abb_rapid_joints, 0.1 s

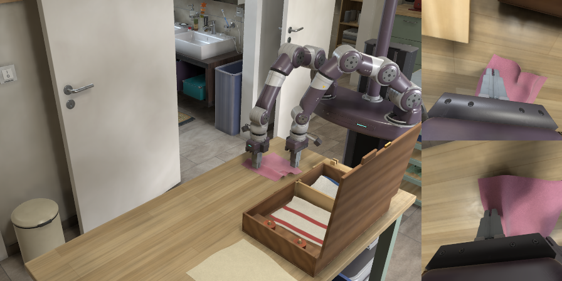R joints -1 52 11 84 0 33 -89, 526 -177 26, 1 0 -100, -100 0 -1, 4. L joints -38 48 10 94 0 26 -52, 402 -73 24, 1 0 -100, 100 0 1, 4. Torso joints 771. Base. Camera 1706 781 953, -61 -64 -47, -72 69 0
T_ROB_R: MoveAbsJ [-1.5,51.6,10.7,83.6,0.1,33.2,-88.6], vmax, fine, tool0;
T_ROB_R: g_MoveTo 3.7;
T_ROB_L: MoveAbsJ [-37.6,48.0,10.4,94.3,-0.4,26.5,-52.3], vmax, fine, tool0;
T_ROB_L: g_MoveTo 3.6;
Set_torso [770.9];
Set_base [0.0,0.0,0.0];

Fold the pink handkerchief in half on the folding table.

T_ROB_R: MoveAbsJ [-1.5,52.0,10.7,83.4,0.1,33.1,-88.6], vmax, fine, tool0;
T_ROB_R: g_MoveTo 6.9;
T_ROB_L: MoveAbsJ [-37.5,48.3,10.5,94.1,-0.3,26.4,-52.4], vmax, fine, tool0;
T_ROB_L: g_MoveTo 6.8;
